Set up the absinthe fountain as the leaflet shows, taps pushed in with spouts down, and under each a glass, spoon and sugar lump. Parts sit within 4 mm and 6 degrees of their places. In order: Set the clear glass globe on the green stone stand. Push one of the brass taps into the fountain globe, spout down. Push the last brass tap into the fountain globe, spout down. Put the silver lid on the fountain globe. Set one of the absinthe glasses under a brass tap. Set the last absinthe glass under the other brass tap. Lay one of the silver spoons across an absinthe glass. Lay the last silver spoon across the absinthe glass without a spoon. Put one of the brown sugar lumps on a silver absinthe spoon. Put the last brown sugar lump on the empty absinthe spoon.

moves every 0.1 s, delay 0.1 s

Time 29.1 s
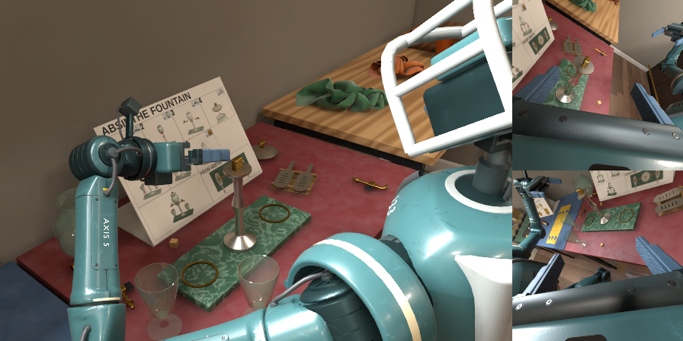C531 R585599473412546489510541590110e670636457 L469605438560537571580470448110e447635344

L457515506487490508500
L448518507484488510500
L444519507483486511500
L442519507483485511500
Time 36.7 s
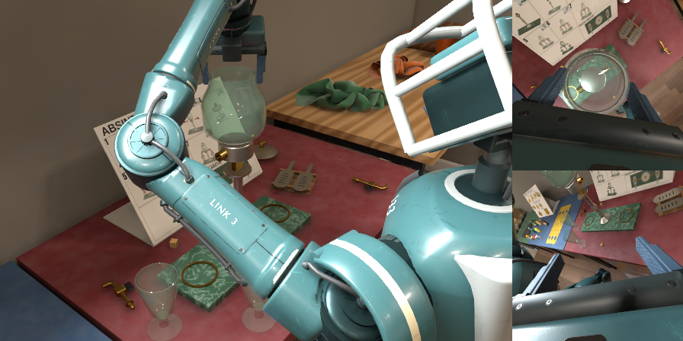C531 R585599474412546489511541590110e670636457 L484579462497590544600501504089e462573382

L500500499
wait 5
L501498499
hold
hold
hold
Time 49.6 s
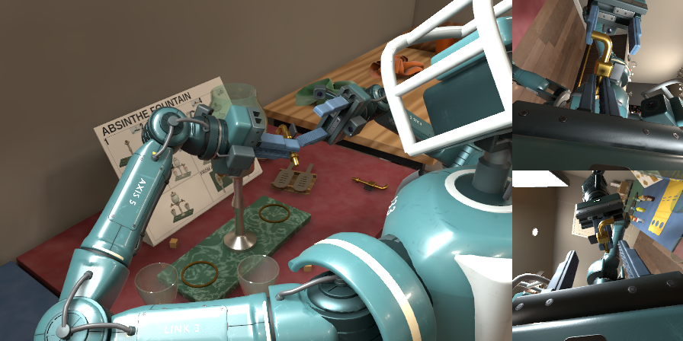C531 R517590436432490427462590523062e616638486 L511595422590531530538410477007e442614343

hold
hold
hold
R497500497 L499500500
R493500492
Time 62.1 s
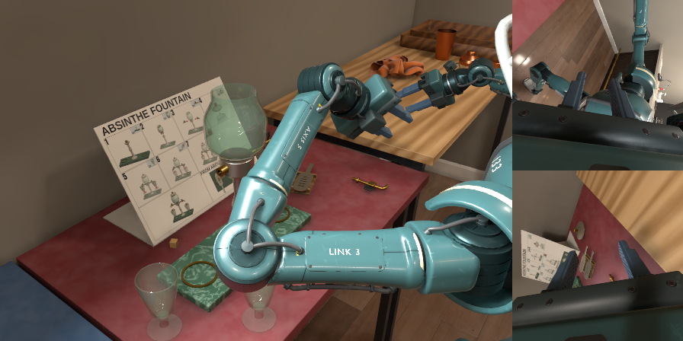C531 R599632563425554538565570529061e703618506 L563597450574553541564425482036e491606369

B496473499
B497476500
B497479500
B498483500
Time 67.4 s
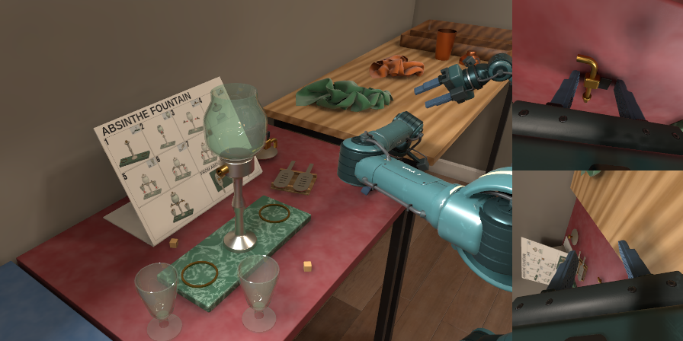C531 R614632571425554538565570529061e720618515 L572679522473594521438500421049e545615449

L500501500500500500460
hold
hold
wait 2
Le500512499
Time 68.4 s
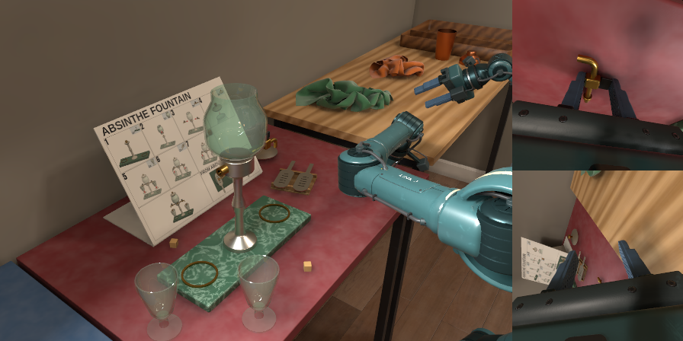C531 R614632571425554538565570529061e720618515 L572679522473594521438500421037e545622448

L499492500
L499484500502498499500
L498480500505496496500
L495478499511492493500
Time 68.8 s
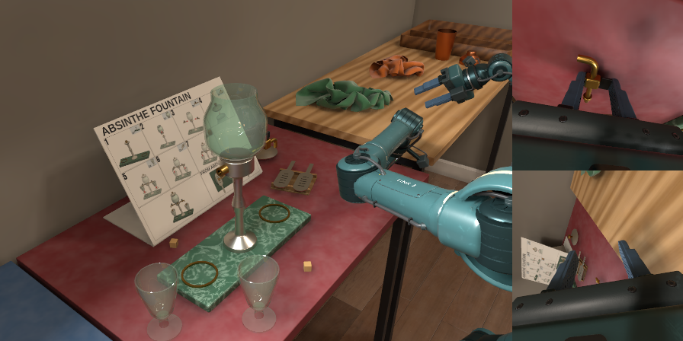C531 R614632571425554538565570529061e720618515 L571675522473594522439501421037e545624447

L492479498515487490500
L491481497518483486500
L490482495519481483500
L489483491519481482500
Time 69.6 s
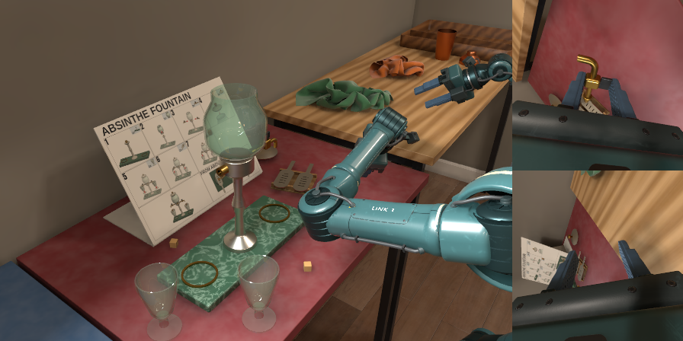C531 R614632571425554538565570529061e720618515 L564659517494582557495557418037e525632426

L487489480513481478500
L486489478512481477500
L485490476511481476500
L484491474511482476500
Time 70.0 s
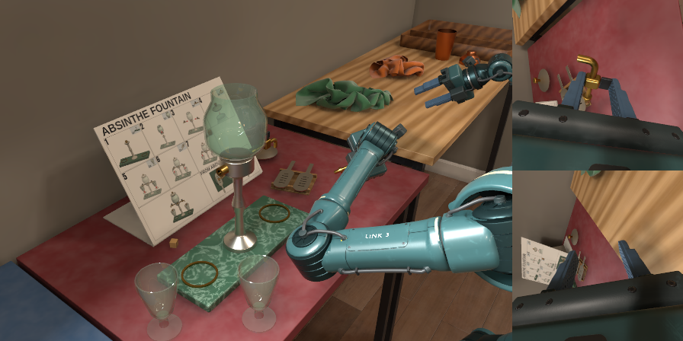C531 R614632571425554538565570529061e720618515 L558654508501570572539566436037e519641409

L483492473510482475500
L482492472509482475500
L481492471509483475500
L479492470509483474500
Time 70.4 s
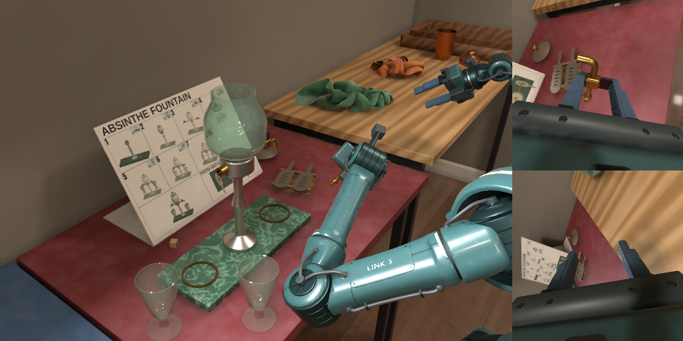C531 R614632571425554538565570529061e720618515 L551650496503557582576552461037e518647389

L478492469508483474500
L476492469508483474500
L474493468508483474500
L472492468509483474500
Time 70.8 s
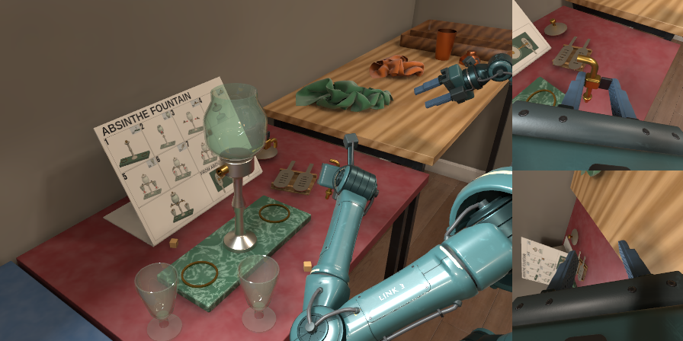C531 R614632571425554538565570529061e720618515 L541646482501545589598519489037e520647366

L471492469509483474500
L472492471508485476500e516486458
L472492473508486477500e524505467
L468491472508485476500e530518474
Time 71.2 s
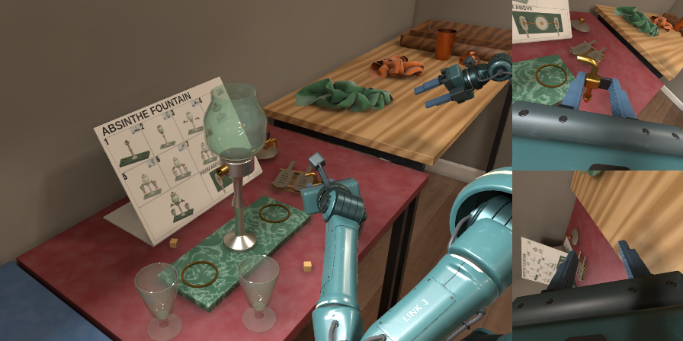C531 R614632571425554538565570529061e720618515 L528642468494534594597480513037e525640344

L462491470509484475500e532521479
L458490469511483475500e532520482
L456489469512483475500
L454487470513484475500
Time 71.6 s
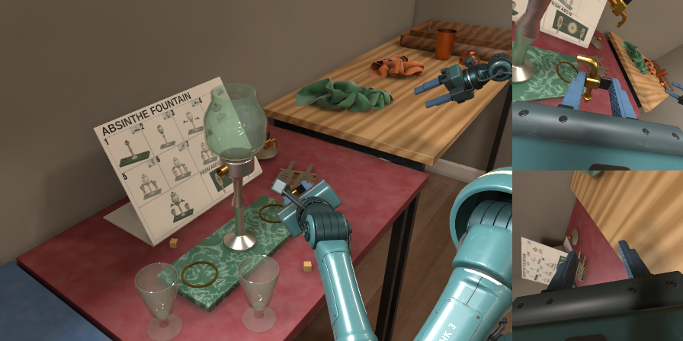C531 R614632571425554538565570529061e720618515 L513638456483525595577443528037e538647334

L452486471514484475500
L449485472515484475500e509515505
L447483474516484476500e502511507
L445481476518484478500e496508511
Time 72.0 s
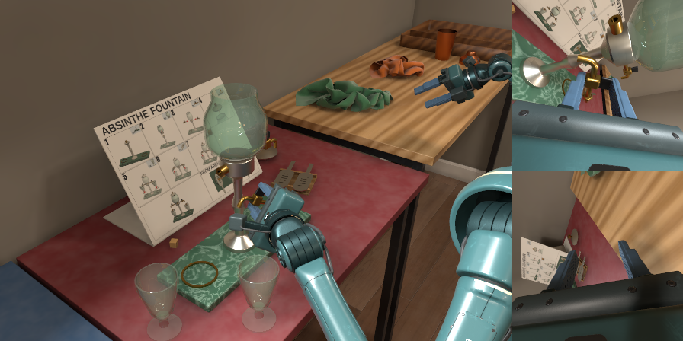C531 R614632571425554538565570529061e720618515 L492631443468515594543414528037e545654333

L444480477519485479500e492506513
L452483483517487482500
L464485491514489486500
L479490499509493491500
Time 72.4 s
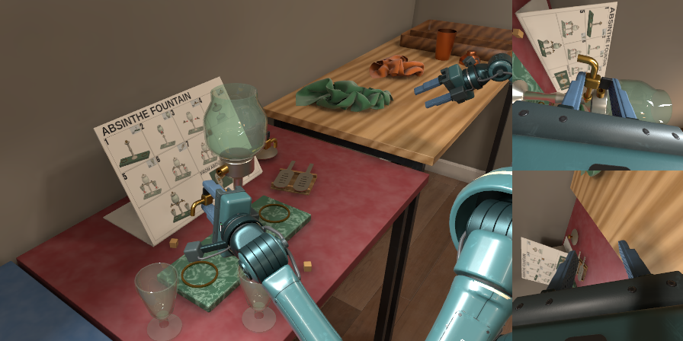C531 R614632571425554538565570529061e720618515 L469623434451503587508401508037e542657339

L494496504504497496500
L500499504
hold
hold
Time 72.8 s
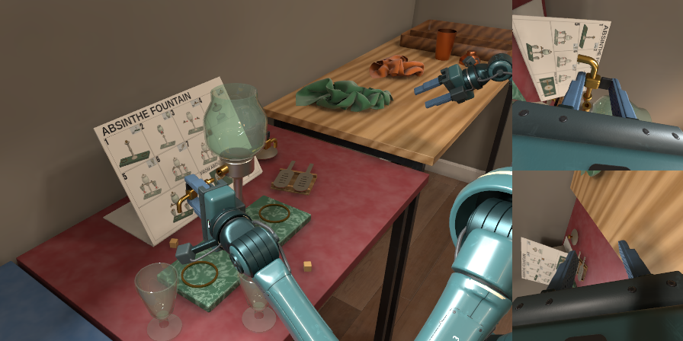C531 R614632571425554538565570529061e720618515 L463621434446500584499400500037e539657342

L501499502
L502499504
L503498506500501501500
L503498507501502501500
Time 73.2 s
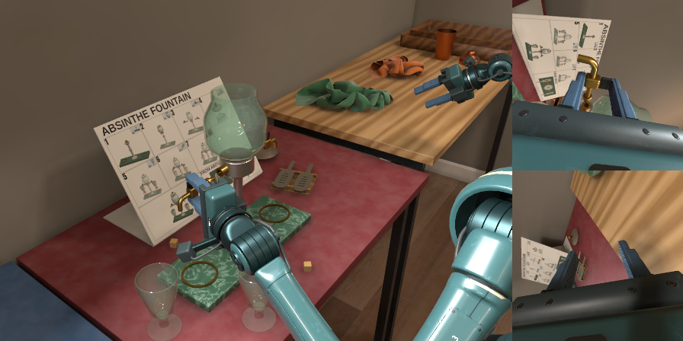C531 R614632571425554538565570529061e720618515 L464620435446500584500400500037e539657343

L503498506
L502499504500501500500
L501499502
hold
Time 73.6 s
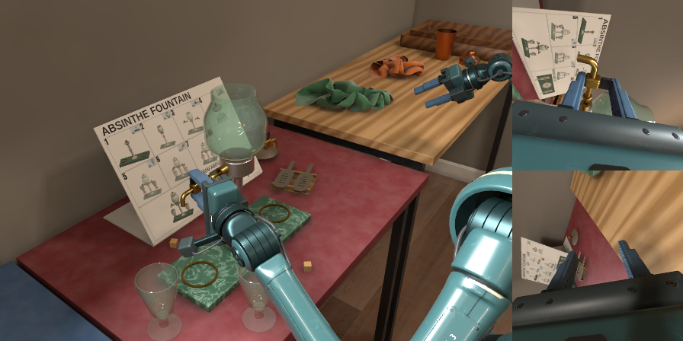C531 R614632571425554538565570529061e720618515 L465620438447499585500400500037e538657343

hold
hold
L501500502
L501500503500500501500
L502500504
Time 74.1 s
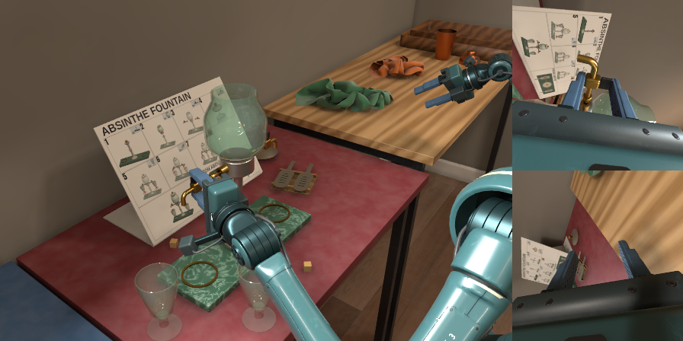C531 R614632571425554538565570529061e720618515 L465620438448500585501400500037e538657344

L503500504
L504499504
L504499504
L503500505
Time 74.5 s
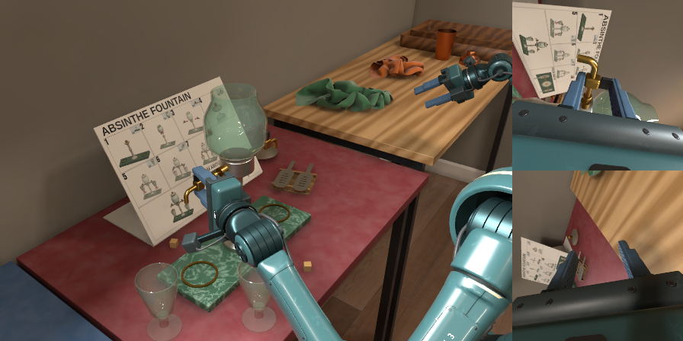C531 R614632571425554538565570529061e720618515 L467619440448499585501400500037e538658344

L503500505
L503500505
L503500505
L503500504
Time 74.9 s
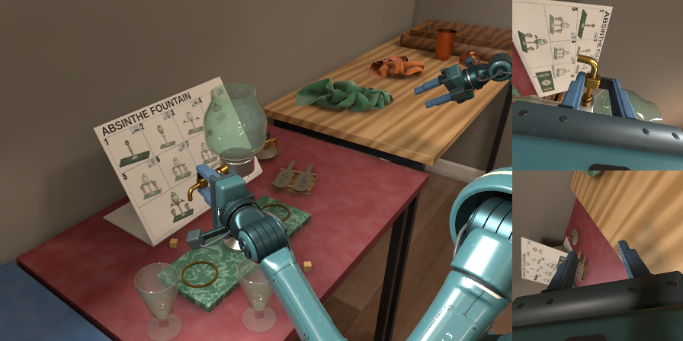C531 R614632571425554538565570529061e720618515 L468619442448499585501400500037e538659346

L504500505
L505500506
L500500500
hold
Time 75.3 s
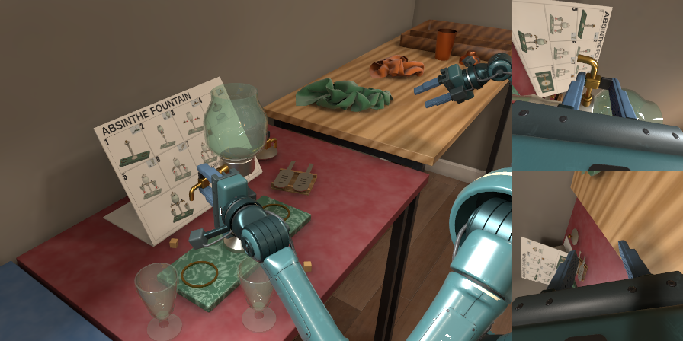C531 R614632571425554538565570529061e720618515 L468619442447499585501400500037e538660347

hold
L500500501
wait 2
L500500501500500500525
hold
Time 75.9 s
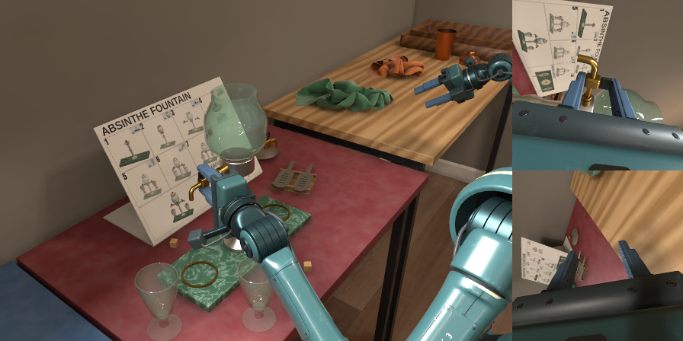C531 R614632571425554538565570529061e720618515 L468619442448499585501400500037e538659346

hold
hold
hold
hold
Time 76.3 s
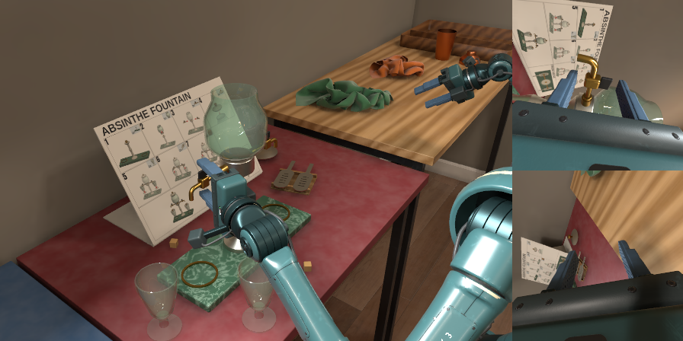C531 R614632571425554538565570529061e720618515 L468619443448499585501400499062e538659347

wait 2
L501500499
L503500495
L507500489
L511501483
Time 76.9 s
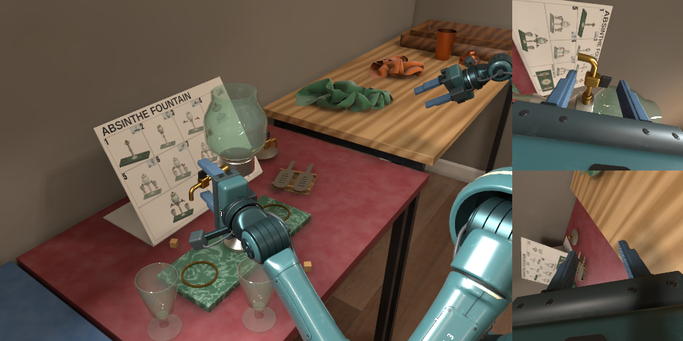C531 R614632571425554538565570529061e720618515 L469619441448499585501400500062e539659346

L512500481
L510500484
L506500490e508499491
L503500496
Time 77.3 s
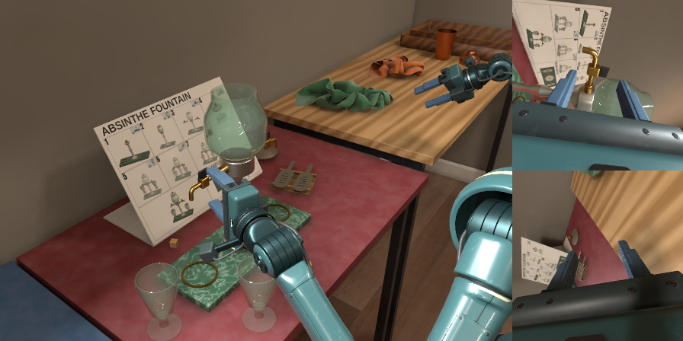C531 R614632571425554538565570529061e720618515 L474620434448499585501400499062e545661341

hold
hold
hold
B503500506
B508500518
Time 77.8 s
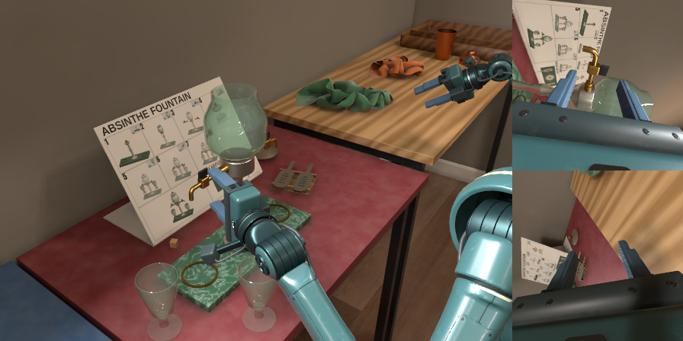C531 R614632571425554538565570529061e720618515 L474620433448499585501400499062e546661340

B515500532
L499501500 B522501545
B528501556
B532501565
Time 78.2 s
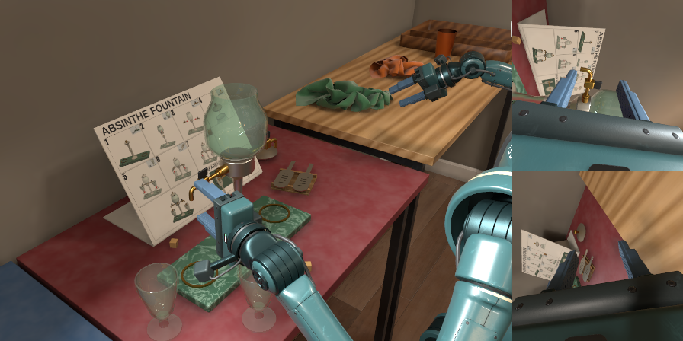C531 R592632573421554529561570536061e706618526 L468619420439499579501400500062e548661337

B534502570
B535502572
B534502571
B532501567
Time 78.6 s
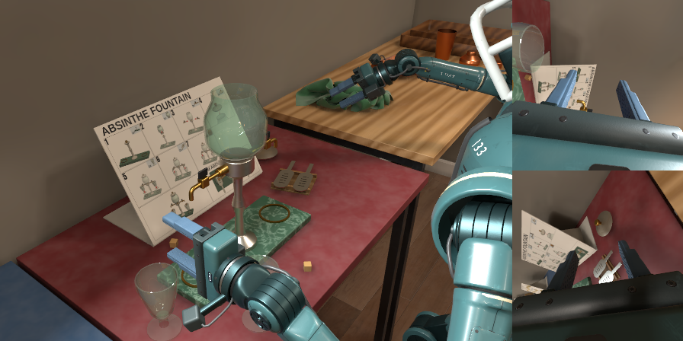C531 R547632570417554511552570548061e670618549 L458620395423499564501400500062e555661330

B528501560
B524501550
B519501539
B512500525
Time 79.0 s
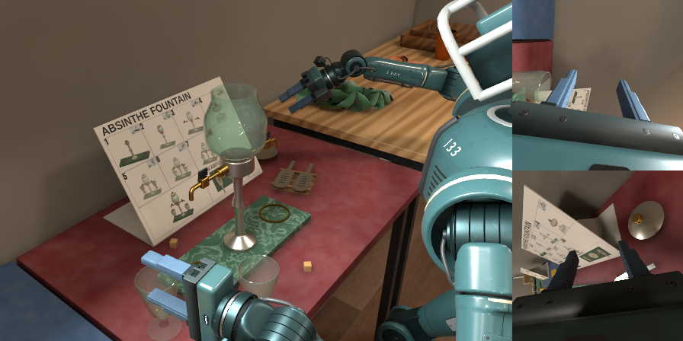C531 R512632561416554497543570557061e634618562 L455620373413499550501400500062e562661326

B505500511
hold
hold
hold
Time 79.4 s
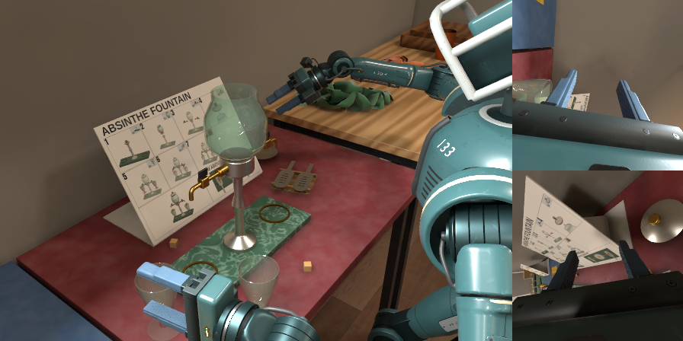C531 R506632559416554494541570558061e625618564 L455620369412499547501400500062e564661325

hold
R499504502503499498488
R498509504506498495500
R497515507510497491500
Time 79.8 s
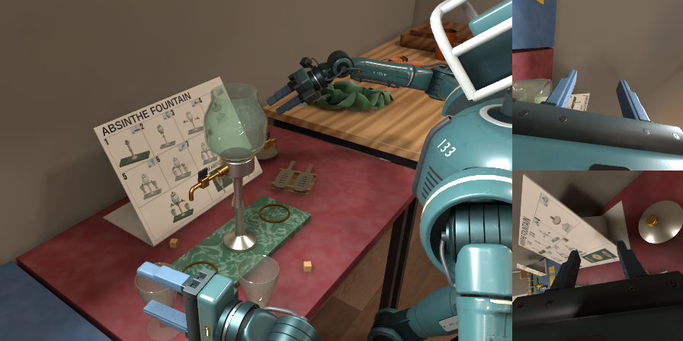C531 R506633559417556495542568560051e625618564 L455620369412499547501400500062e564661325

R496520510514495488500
R495525512517493485500
R495528514518492482500
R495528514518491481500
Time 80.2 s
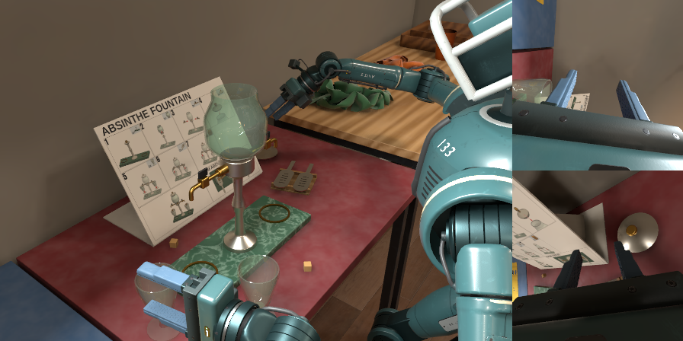C531 R504643564430572502547543577049e617620564 L455620369412499547501400500062e564661325

R495527514517491481500
R496525513515491482500
R497522511512492484500
R497516508509494489500
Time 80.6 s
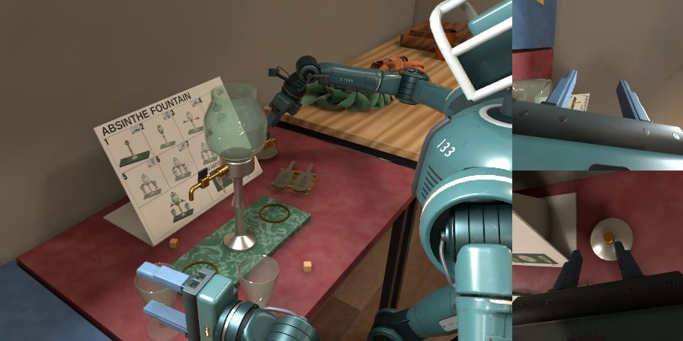C531 R502654570452587513543511590049e603621562 L455620369412499547501400500062e564661325

R498510505506496493500
R500504502503498496500
hold
hold
